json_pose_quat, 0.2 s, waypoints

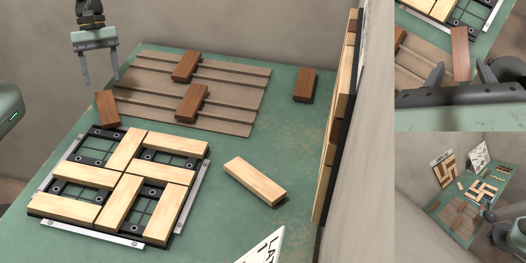R 424 144 92, 29 -44 -85, -84 -55 -1, 62. Camera 954 -769 765, -23 74 -64, 96 29 -1
{"arm": {"position": [0.424, 0.144, 0.092], "rotation": [0.128, 0.845, -0.459, 0.242], "gripper": 0.062}}

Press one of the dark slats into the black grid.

{"arm": {"position": [0.441, 0.115, 0.051], "rotation": [0.129, 0.846, -0.456, 0.243]}}
